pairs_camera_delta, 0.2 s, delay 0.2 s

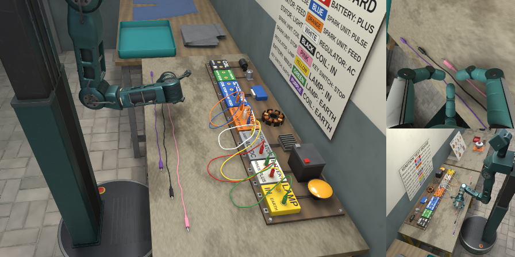R -105 -129 1249, -11 28 95, 12 96 -26, 23, tips 0 -20 136, 17 10 137, -17 10 136. Base. Camera 755, 3 -76 -65

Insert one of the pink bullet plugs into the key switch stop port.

position x=-4 y=+11 z=+39 rotation rx=+0.0 ry=+0.4 rz=+0.3 grip=-1 thumb thumb_x=+0 thumb_y=+0 thumb_z=+0 index index_x=+0 index_y=+1 index_z=+0 middle middle_x=+0 middle_y=+0 middle_z=+0
